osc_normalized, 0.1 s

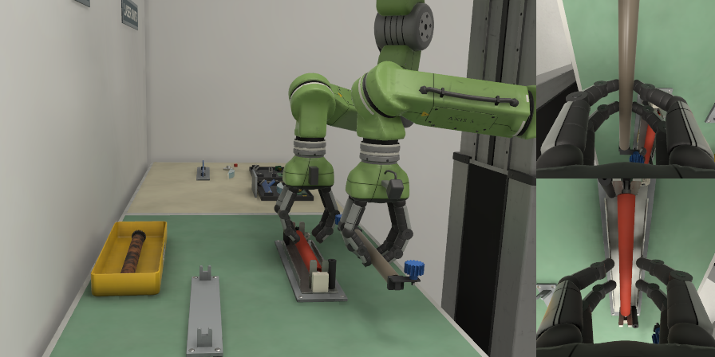R 278 -33 67, 0 0 -100, -100 4 0, 29, tips 18 -23 146, 18 23 146, -18 23 146, -18 -23 146. L 220 167 89, 0 0 -100, 100 -8 0, 12, tips 18 14 145, 18 -14 145, -18 -14 145, -18 14 145. Base. Camera 543 993 377, -18 -96 -19, -98 18 2

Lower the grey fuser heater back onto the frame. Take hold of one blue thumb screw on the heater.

[-0.004, -0.100, 0.088, 0.002, -0.001, 0.212, 0.53, 0.000, 0.000, 0.000, 0.000, 0.000, 0.000, 0.000, 0.000, 0.000, 0.000, 0.000, 0.000, 0.018, -0.065, 0.000, 0.000, 0.000, 0.000, 1.00, 0.000, 0.000, 0.000, 0.000, 0.000, 0.000, 0.000, 0.000, 0.000, 0.000, 0.000, 0.000, 0.000, 0.000, 0.000]
